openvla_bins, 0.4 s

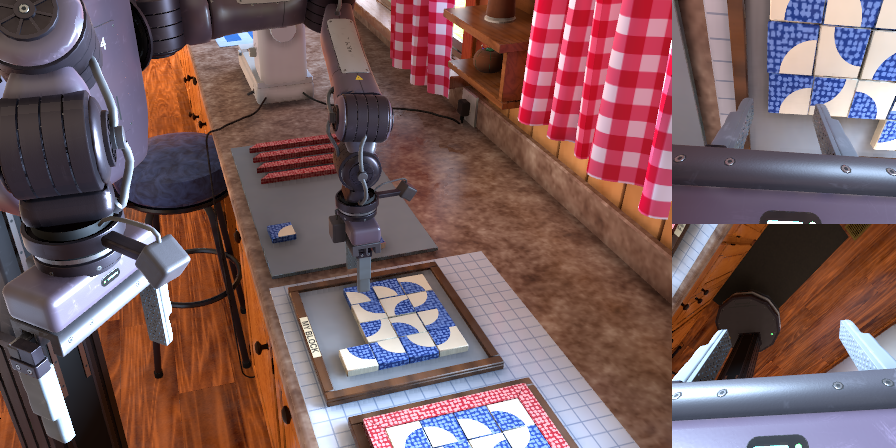R -184 124 568, 2 85 53, -44 48 -76, 110. L 37 84 1176, 2 85 53, 24 51 -83, 60. Base. Camera 762, -2 -85 -53

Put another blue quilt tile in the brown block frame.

128 128 128 128 128 128 255 130 90 189 128 130 130 138 128 128 128
